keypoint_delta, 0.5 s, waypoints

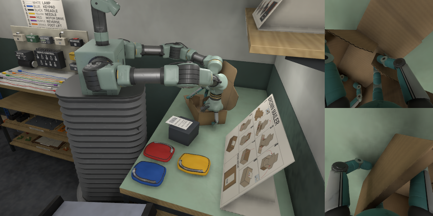R 275 632 966, 0 100 3, -15 -3 99, 35, tips 0 -25 132, 23 13 133, -22 13 133. L 265 599 1151, -16 99 -3, 25 7 97, 71, tips 0 3 145, 102 -57 123, -5 -10 146. Base. Camera 645, 0 49 87, 100 -1 0

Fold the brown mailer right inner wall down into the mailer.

R501499503499500506500500497t500500499i498498500m501500499 L500506500498499487505502516t500490494i499501501m506513495 B500500500
